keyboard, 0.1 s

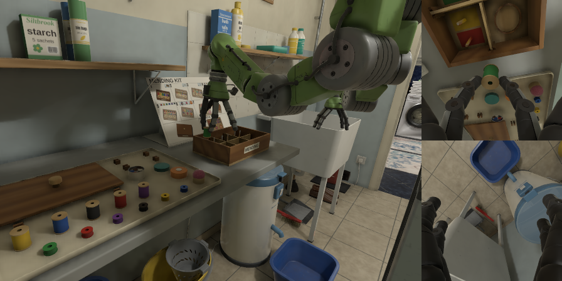R 616 269 1159, 0 100 0, -100 0 -8, 126, tips 18 -74 147, 18 74 147, -18 74 147, -18 -74 147. L 15 203 807, -8 100 -5, 55 0 -84, 126, tips 18 103 129, 18 -105 127, -18 -21 155, -18 19 155. Base. Camera 331, 1 31 95, 100 -5 0

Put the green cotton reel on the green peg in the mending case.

L> d11 r1 w20 e2
